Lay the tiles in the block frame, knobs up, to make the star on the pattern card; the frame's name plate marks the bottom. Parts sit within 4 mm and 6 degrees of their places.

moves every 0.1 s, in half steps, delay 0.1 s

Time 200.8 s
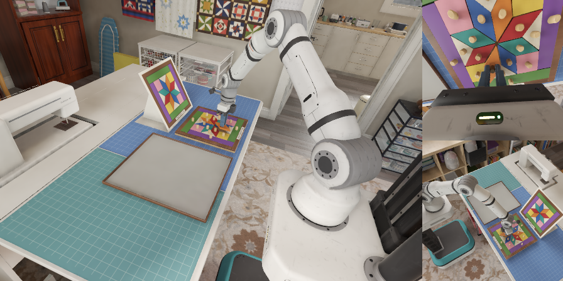C536 R535653493500600500546500589011e558527433

R500524500
R500518500
hold
hold
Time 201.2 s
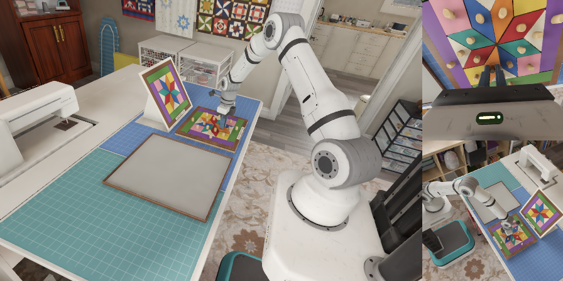C536 R535655493500600500546500589011e558529434

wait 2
R500514500
R500516500
R500520500
R501520498
R501520498
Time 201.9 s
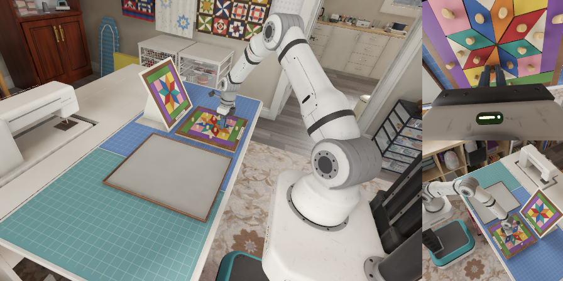C536 R535656493500600500546500589011e558529434

R501518498500502500500
R501518498
hold
hold
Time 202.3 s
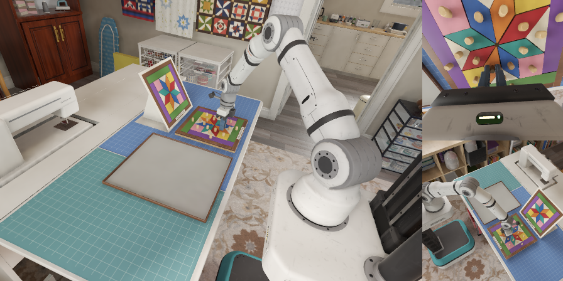C536 R535658493500600500546500589011e558530435

hold
R500512500500500500517
hold
hold
hold
